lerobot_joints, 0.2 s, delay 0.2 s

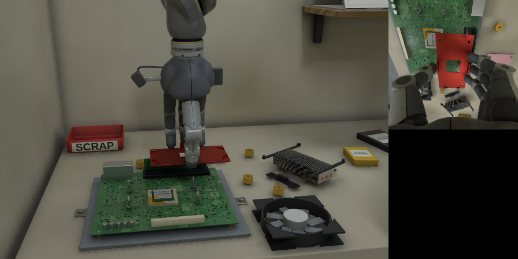R joints -40 40 -40 102 17 58 20, 603 92 101, 1 -1 -100, 64 -77 1, 75, tips 0 -50 176, 30 40 178, 0 49 178, -30 40 178. Torso joints 764. Base. Camera 202 707 398, 50 -80 -34, -85 -53 0
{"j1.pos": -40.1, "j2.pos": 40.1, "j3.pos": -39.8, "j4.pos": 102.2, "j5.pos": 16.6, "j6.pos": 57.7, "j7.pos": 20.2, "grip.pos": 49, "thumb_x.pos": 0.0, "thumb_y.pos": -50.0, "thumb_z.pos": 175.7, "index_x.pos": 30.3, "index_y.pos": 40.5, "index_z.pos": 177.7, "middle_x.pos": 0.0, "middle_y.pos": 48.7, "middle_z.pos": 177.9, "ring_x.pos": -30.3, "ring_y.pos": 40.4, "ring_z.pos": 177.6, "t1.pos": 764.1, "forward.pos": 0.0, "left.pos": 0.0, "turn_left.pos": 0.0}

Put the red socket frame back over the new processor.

{"j1.pos": -45.8, "j2.pos": 43.4, "j3.pos": -38.5, "j4.pos": 97.8, "j5.pos": 17.2, "j6.pos": 59.1, "j7.pos": 27.5, "grip.pos": 40, "thumb_x.pos": 0.0, "thumb_y.pos": -41.4, "thumb_z.pos": 174.9, "index_x.pos": 30.3, "index_y.pos": 36.5, "index_z.pos": 176.9, "middle_x.pos": 0.0, "middle_y.pos": 42.1, "middle_z.pos": 177.2, "ring_x.pos": -30.3, "ring_y.pos": 36.4, "ring_z.pos": 176.9, "t1.pos": 763.5, "forward.pos": -0.1, "left.pos": 0.0, "turn_left.pos": 0.0}
